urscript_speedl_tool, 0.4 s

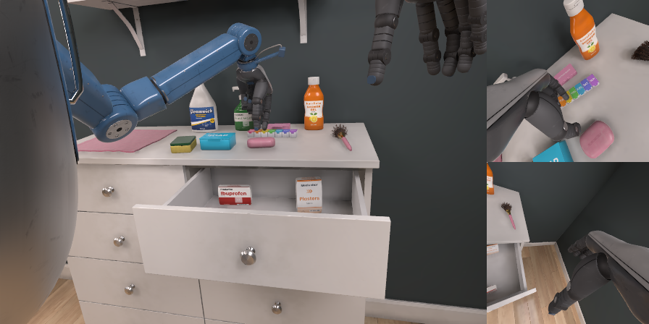R 265 44 546, 0 100 0, 86 0 51, 136, tips 21 -15 175, 30 148 177, 6 149 178, -18 150 173, -40 147 146. L 42 230 1072, -7 97 -22, -29 -23 -93, 46, tips 21 -20 177, 22 -113 178, 9 -62 105, -14 -57 94, -30 -55 85. Camera 454, -2 32 95, 100 7 0

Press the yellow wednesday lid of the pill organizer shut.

speedl(in_tool([0.000, 0.000, 0.000, 0.00, 0.00, 0.00]), a=5) # right
rq_move(0) # right
set_thumb([0.000, 0.000, 0.000]) # right
set_index([0.000, 0.000, 0.000]) # right
set_middle([0.000, 0.000, 0.000]) # right
set_ring([0.000, 0.000, 0.000]) # right
set_little([0.000, 0.000, 0.000]) # right
speedl(in_tool([-0.002, 0.035, 0.017, 0.00, 0.00, 0.00]), a=5) # left
rq_move(168) # left
set_thumb([0.000, 0.000, 0.000]) # left
set_index([0.000, 0.000, 0.000]) # left
set_middle([0.000, 0.000, 0.000]) # left
set_ring([0.000, 0.000, 0.000]) # left
set_little([0.000, 0.000, 0.000]) # left
